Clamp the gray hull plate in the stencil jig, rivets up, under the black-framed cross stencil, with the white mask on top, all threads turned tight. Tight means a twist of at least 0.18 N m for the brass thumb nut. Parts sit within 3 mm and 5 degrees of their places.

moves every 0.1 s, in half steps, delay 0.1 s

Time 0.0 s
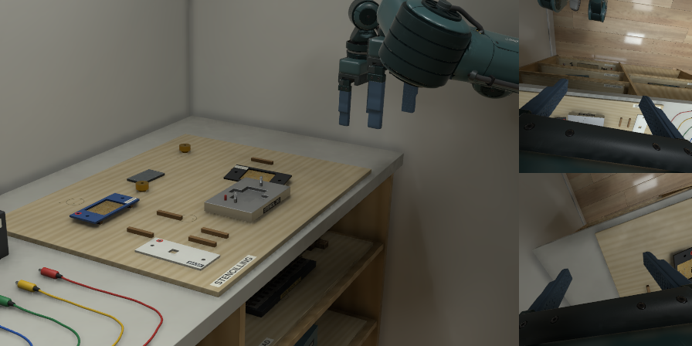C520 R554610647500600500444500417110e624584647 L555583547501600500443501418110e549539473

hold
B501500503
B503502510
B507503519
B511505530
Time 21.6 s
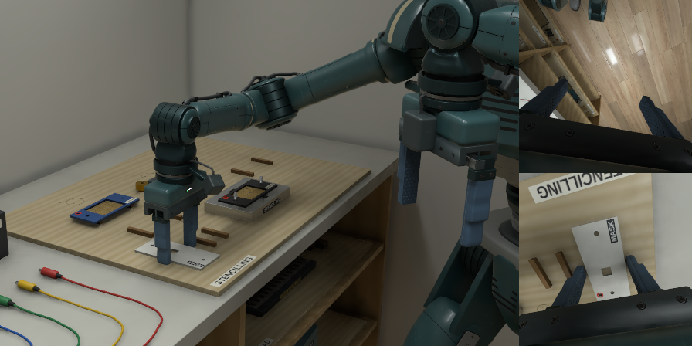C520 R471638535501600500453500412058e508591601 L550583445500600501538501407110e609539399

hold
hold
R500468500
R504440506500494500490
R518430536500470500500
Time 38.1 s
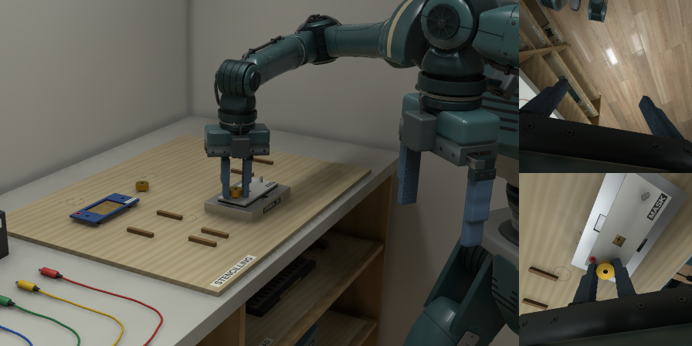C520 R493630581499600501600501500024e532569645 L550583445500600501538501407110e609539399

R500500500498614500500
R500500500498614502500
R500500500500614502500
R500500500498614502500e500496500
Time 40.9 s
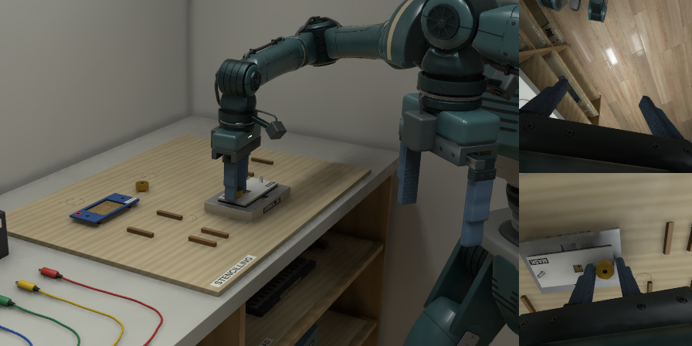C520 R493630581499600500483500401032e533570645 L550583445500600501538501407110e609539399

R500502500502380500500
R500500500500380500500
R500500500502378498500
R500500500502378500500
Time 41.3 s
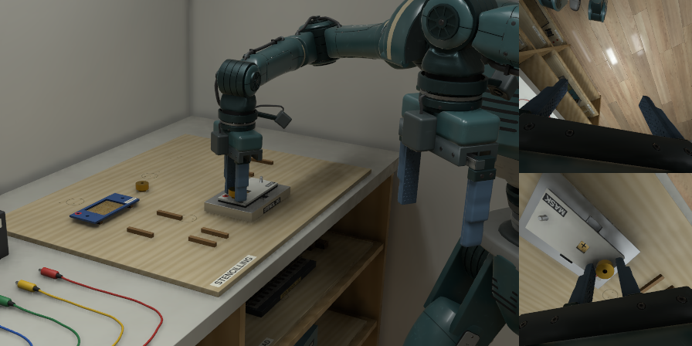C520 R493630581500600500565500424032e533570645 L551583445500600501538501407110e609539399

R500500500502378500500
R500500502502378500500
R500500500502378498500
R500500500500378498500e498490500
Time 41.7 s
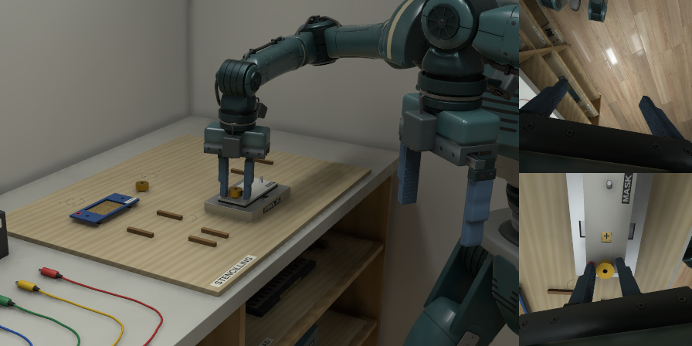C520 R493630581499600501600501501032e533570645 L550583445500600501538501407110e609539399

R500500500500378498500
R500500500500378500500
R500500500502378500500
R500500500502378500500
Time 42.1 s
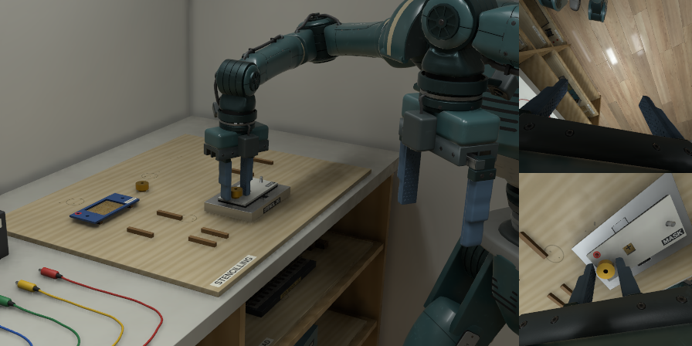C520 R493630581500600500563500578032e532568645 L550583445500600501538501407110e609539399

R500500500502378500500
R500500500500378500500
R500500500500378500500
R500500500502378500500
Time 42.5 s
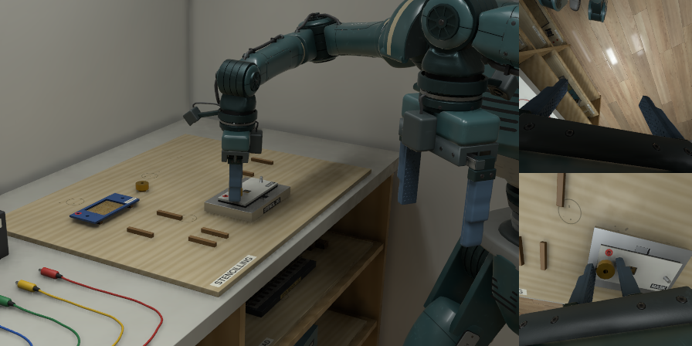C520 R493630581499600500480500598032e533568645 L550583445500600501538501407110e609539399

R500500498502394500484
R500500498500476500500
R500500500500566500500
R502500500498612500500
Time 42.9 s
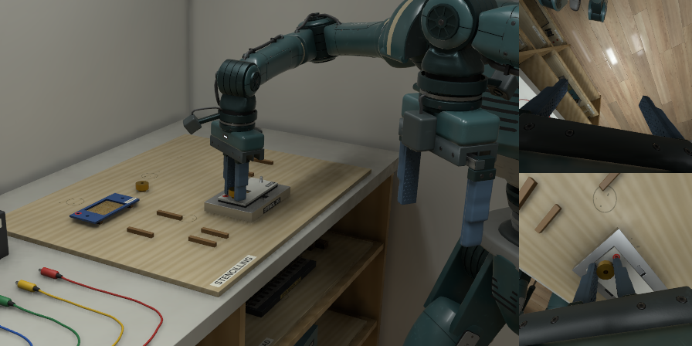C520 R493630581499600500460499592024e532568645 L550583445500600501538501407110e609539399

R502500500498622500500
R502500500498622500500
R502500500498624500490
R502500498498622500500
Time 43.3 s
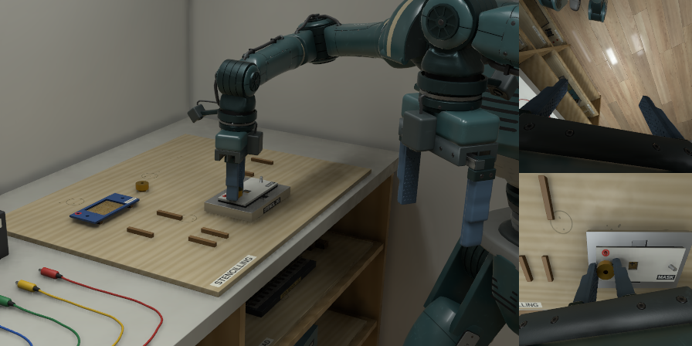C520 R493630581499600501545500589023e533569645 L550583445500600501538501407110e609539399

R502500498498622500500
R502500498498622502500e500492502
R502500498498622502500
R500500498498622502500
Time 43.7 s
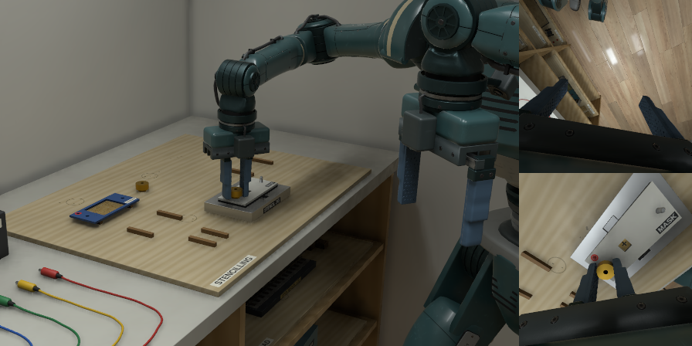C520 R493630581500600501598500522023e532569645 L550583445500600501538501407110e609539399

R500498496496622502500
R500498496496622502500
R500498496498622504500
R498498498498622504500
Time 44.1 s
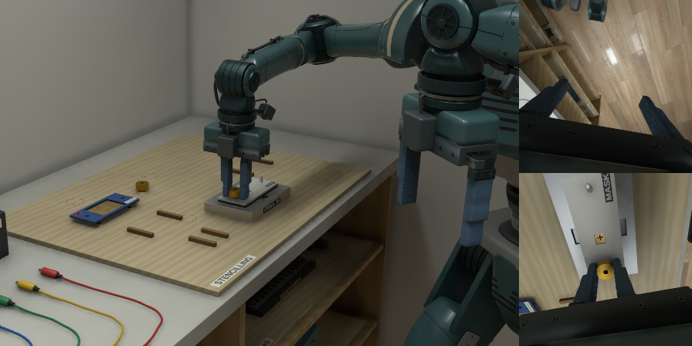C520 R493630581500600501579500439023e532569645 L550583445500600501538501407110e609539399

R498498498498622504500
R498498498498622502500
R498498498498622502500
R498498498498622502500
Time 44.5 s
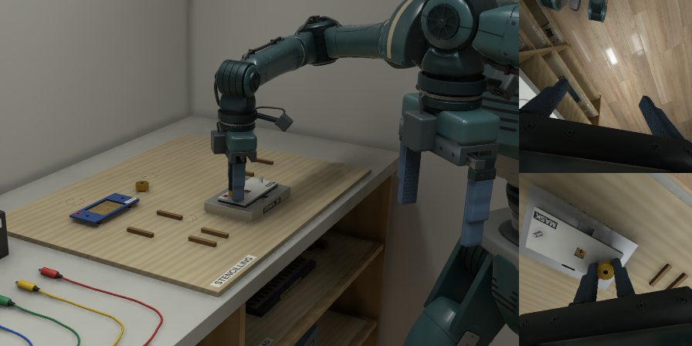C520 R493630581500600500504500400023e533570644 L550583445500600501538501407110e609539399

R498498498498624502500
R498498500498622504500
R498498500500622504500
R498498500500622502500
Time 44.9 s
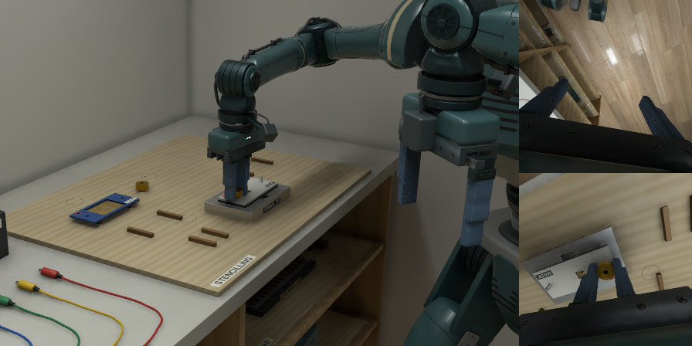C520 R493630581500600500425500434023e533571644 L550583445500600501538501407110e609539399

R498498500498622502500
R498498500498622502500
R500498500498614502500e500494500
R500498500500574502500
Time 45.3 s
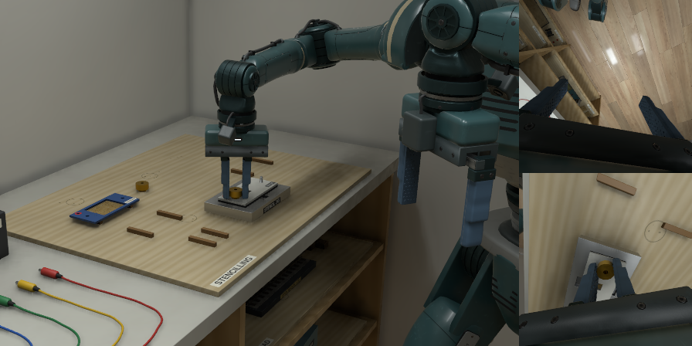C520 R493630581500600500401500513023e533571644 L550583445500600501538501407110e609539399

R500498500500530502500
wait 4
R500496502
R502496502
hold
hold
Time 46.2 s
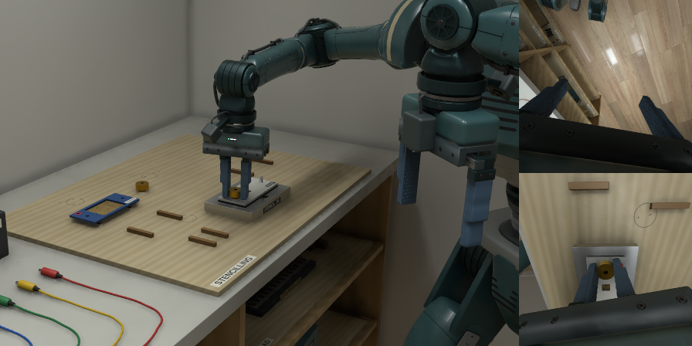C520 R493630581500600500404500526023e533571644 L550583445501600501538501407110e609539399

R502496502500450502510
R502496502500402502509
R502496500502380500500
R500500500502378500500
